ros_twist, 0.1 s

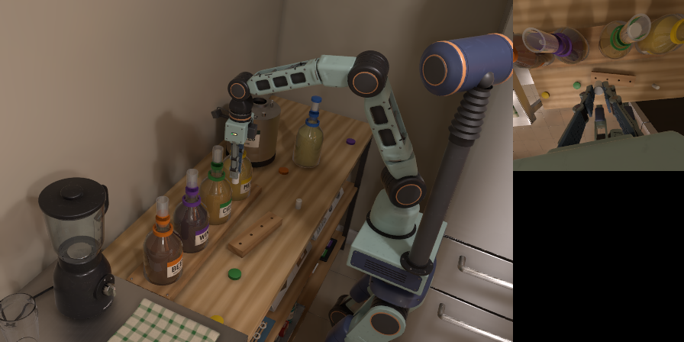R 507 114 298, 0 0 -100, 21 -98 0, 21. Base. Camera -106 1317 1219, 34 -75 -56, -88 -47 9

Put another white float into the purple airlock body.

twist: {linear: {x: 0.137, y: 0.122, z: 0.146}, angular: {x: 0.00, y: 0.00, z: 0.29}}
gripper: {position: 0.018}
cmd_vel: {linear: {x: 0.000, y: 0.000}, angular: {z: 0.00}}
